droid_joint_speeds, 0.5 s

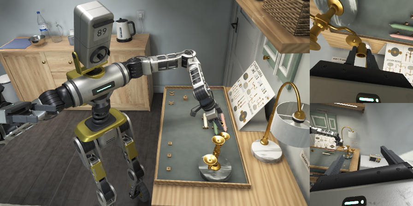R joints -40 54 96 135 -40 62 -41, 260 -298 521, 69 72 -7, 69 -63 36, 110. L joints 94 66 -102 105 60 -77 84, 505 388 209, 39 32 -87, -63 77 0, 29. Torso joints 470. Base. Camera 992 -391 983, -64 50 -58, 64 76 -6

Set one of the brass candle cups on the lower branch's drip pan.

[0.00, 0.00, 0.00, 0.00, 0.00, 0.00, 0.00, 0.00, -0.07, -0.16, 0.02, -0.22, 0.00, 0.07, -0.03, 0.83, 0.000, 0.000, 0.000, 0.000]
